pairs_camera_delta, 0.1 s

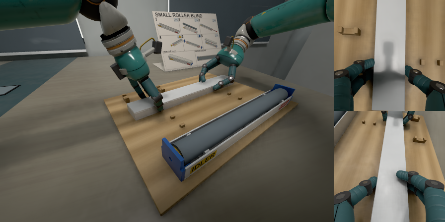R 154 -101 451, -61 79 8, -64 -55 54, 41, tips 0 -29 145, 12 21 144, -12 37 147. L -39 -28 351, 32 65 69, 55 47 -69, 50, tips 0 34 145, 12 -34 146, -12 -33 146. Base. Head -12 35. Camera 209, 0 -82 -57

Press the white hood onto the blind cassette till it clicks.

R: position x=+0 y=-1 z=-1 rotation rx=+0.0 ry=+0.0 rz=-0.2 grip=-15 thumb thumb_x=+0 thumb_y=+13 thumb_z=-4 index index_x=+0 index_y=+5 index_z=+2 middle middle_x=+0 middle_y=-21 middle_z=-4 | L: position x=+0 y=-1 z=-1 rotation rx=+0.0 ry=+0.1 rz=+0.0 grip=-15 thumb thumb_x=+0 thumb_y=-23 thumb_z=-6 index index_x=+0 index_y=+19 index_z=-4 middle middle_x=+0 middle_y=+18 middle_z=-4 | head pan=-0.1 tilt=+0.0
